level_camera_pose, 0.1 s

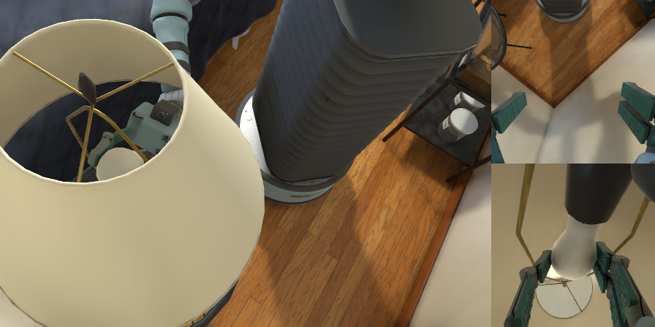R -86 469 183, -24 -61 -76, 91 13 -39, 58. L 592 450 190, 0 100 0, 98 0 20, 120. Camera 1534, 14 91 38, 99 -15 0
R478617296476439424591513461058 L648612298500600500598500520120

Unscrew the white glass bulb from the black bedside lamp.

R478617296490440421596514477054
